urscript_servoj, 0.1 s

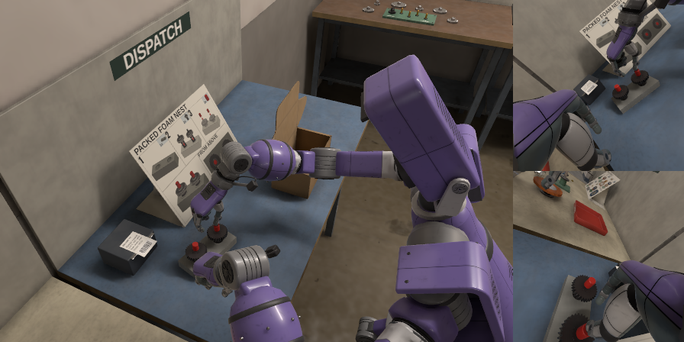R joints 91 14 -48 74 58 -76 -12, 622 9 970, 3 -2 -100, 58 81 0, 15, tips 15 26 124, 15 69 125, 7 43 74, -10 40 66. L joints 86 63 -43 119 72 -80 25, 498 222 1043, 0 0 -100, -92 40 0, 16, tips 15 -25 124, 15 -69 126, 7 -43 74, -10 -40 66. Torso joints 424. Base. Camera 254 659 1840, 24 -70 -67, -95 -33 0
servoj([1.5801, 0.2455, -0.8333, 1.2947, 1.0202, -1.3288, -0.2082]) # right
rq_move(214) # right
set_thumb([0.015, 0.026, 0.124]) # right
set_index([0.015, 0.069, 0.125]) # right
set_middle([0.007, 0.043, 0.074]) # right
set_ring([-0.010, 0.040, 0.066]) # right
servoj([1.5073, 1.0971, -0.7490, 2.0750, 1.2480, -1.3927, 0.4291]) # left
rq_move(214) # left
set_thumb([0.015, -0.025, 0.124]) # left
set_index([0.015, -0.069, 0.126]) # left
set_middle([0.007, -0.043, 0.074]) # left
set_ring([-0.010, -0.040, 0.066]) # left
set_torso([0.424])
set_base([0.000, 0.000, 0.0000])

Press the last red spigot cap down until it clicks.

servoj([1.5741, 0.2557, -0.8613, 1.2858, 1.0305, -1.2955, -0.2114]) # right
set_ring([-0.010, 0.040, 0.065]) # right
servoj([1.5091, 1.0930, -0.7501, 2.0679, 1.2476, -1.3934, 0.4253]) # left
rq_move(212) # left
set_thumb([0.016, -0.025, 0.125]) # left
set_index([0.015, -0.068, 0.126]) # left
set_middle([0.006, -0.043, 0.074]) # left
set_base([0.000, 0.000, 0.0001])
